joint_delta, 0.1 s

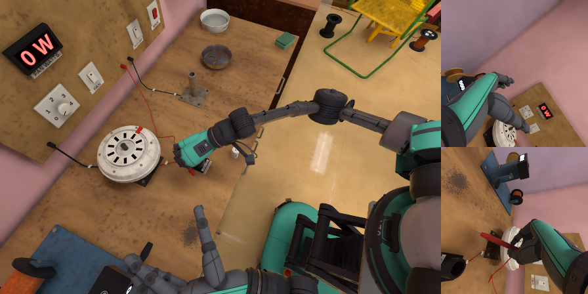R joints 79 24 -59 87 51 -53 -29, 674 12 973, 63 -7 -77, 27 95 14, 1, tips 16 35 124, 16 59 126, 7 44 66, -10 41 59, -21 40 54. L joints 41 26 -7 138 -1 -77 119, 550 217 1209, 87 -49 6, -49 -87 1, 96, tips 15 12 123, 21 -106 124, 4 -106 125, -13 -107 122, -28 -104 102. Torso joints 199. Camera 476 207 1558, 16 -42 -89, -91 -41 2

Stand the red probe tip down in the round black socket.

R467567493585429576457499t501505499i500495498m500500500r500500500l501500500 L501500499500499499500500
